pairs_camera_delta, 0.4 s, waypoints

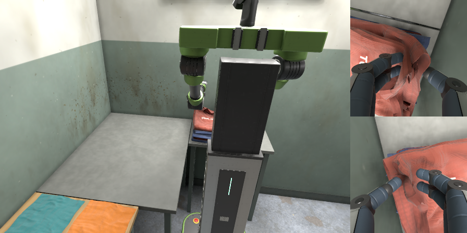R 415 -69 1832, -2 91 42, -17 41 -90, 23, tips 0 -20 145, 12 20 146, -12 20 146. L 209 -80 1853, -2 91 41, 3 -41 91, 17, tips 0 18 145, 12 -16 146, -12 -16 146. Base. Camera 1760, 2 -89 -46

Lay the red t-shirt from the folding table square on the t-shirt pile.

R: position x=+1 y=-28 z=-15 rotation rx=+5.0 ry=+0.3 rz=-0.5 grip=+11 thumb thumb_x=+0 thumb_y=-6 thumb_z=+0 index index_x=+0 index_y=+5 index_z=+0 middle middle_x=+0 middle_y=+5 middle_z=+0 | L: position x=+0 y=-28 z=-15 rotation rx=+4.8 ry=+0.3 rz=-0.3 grip=-1 thumb thumb_x=+0 thumb_y=-1 thumb_z=-1 index index_x=+0 index_y=+1 index_z=-1 middle middle_x=+0 middle_y=+0 middle_z=+0 | base forward=+0 left=+0 turn_left=+0.0
